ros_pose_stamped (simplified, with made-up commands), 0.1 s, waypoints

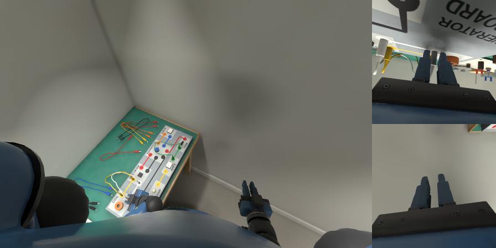R 284 -215 255, 87 0 -49, 0 100 0, 18. L 178 314 57, 10 72 -69, -99 14 0, 18. Base. Camera 101 12 900, 57 9 -82, 16 -99 0
right_pose: {position: {x: 0.2838, y: -0.2154, z: 0.2554}, orientation: {x: 0.000, y: 0.862, z: 0.000, w: 0.507}}
right_gripper: {position: 0.0184}
left_pose: {position: {x: 0.1776, y: 0.3144, z: 0.0574}, orientation: {x: -0.603, y: 0.692, z: 0.260, w: 0.300}}
left_gripper: {position: 0.0179}
base: {forward: 0.0000, left: 0.0000, turn_left: 0.000}

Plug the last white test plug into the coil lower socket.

right_pose: {position: {x: 0.2836, y: -0.2157, z: 0.2551}, orientation: {x: 0.000, y: 0.862, z: 0.000, w: 0.507}}
left_pose: {position: {x: 0.1774, y: 0.3139, z: 0.0570}, orientation: {x: -0.603, y: 0.692, z: 0.260, w: 0.300}}
left_gripper: {position: 0.0215}
base: {forward: 0.0001, left: -0.0003, turn_left: 0.000}
